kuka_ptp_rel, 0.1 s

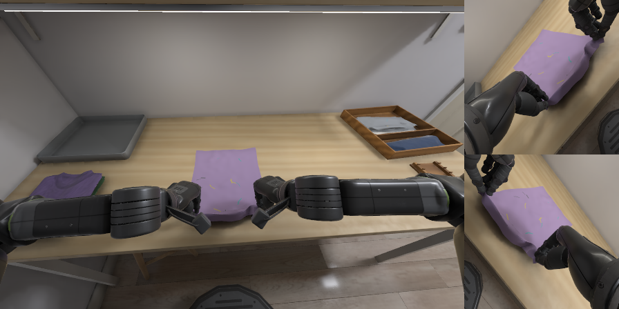R joints 86 50 -85 141 48 -79 69, 385 -108 47, -4 0 -100, 92 38 -3, 0, tips 13 38 125, 21 45 124, 4 51 126, -12 47 122, -28 49 109. L joints 76 44 -75 141 44 -90 71, 379 90 47, -3 0 -100, -94 33 3, 0, tips 15 -37 125, 22 -50 126, 3 -50 125, -12 -47 122, -28 -49 109. Torso joints 175. Base. Head -3 36. Camera 168 -5 496, 69 -4 -72, -5 -100 1

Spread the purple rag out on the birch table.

R: PTP_REL {A1 -0.62, A2 -0.08, A3 -0.38, A4 -0.41, A5 -0.90, A6 0.43, A7 -0.08}
L: PTP_REL {A1 -0.58, A2 -0.03, A3 -0.41, A4 -0.46, A5 -0.88, A6 0.53, A7 -0.20}
